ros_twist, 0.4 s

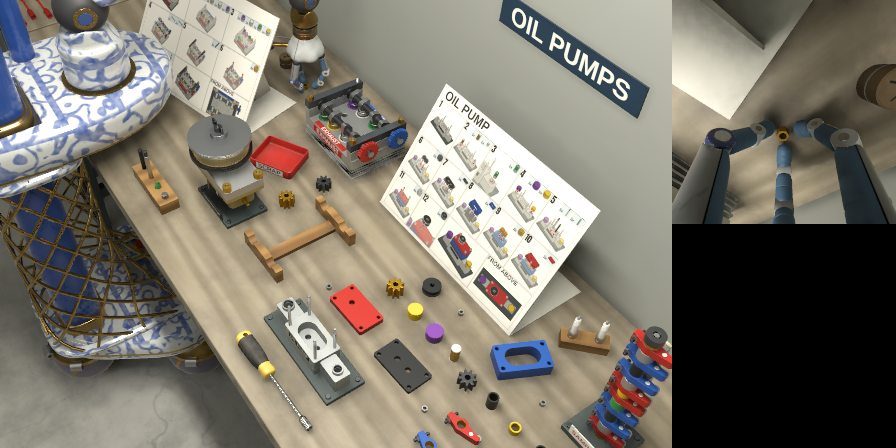R 542 -72 14, -1 0 -100, 91 41 0, 26, tips 0 -21 146, 18 11 146, -18 10 146. Base. Camera -246 -1434 1236, 36 56 -74, 84 -54 1

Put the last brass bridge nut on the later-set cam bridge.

twist: {linear: {x: -0.004, y: 0.000, z: 0.004}, angular: {x: 0.00, y: 0.00, z: 0.00}}
gripper: {position: 0.021}
thumb: {thumb_x: 0.000, thumb_y: 0.009, thumb_z: 0.000}
index: {index_x: -0.008, index_y: -0.005, index_z: 0.001}
middle: {middle_x: 0.010, middle_y: -0.005, middle_z: 0.000}
cmd_vel: {linear: {x: 0.000, y: 0.000}, angular: {z: 0.000}}
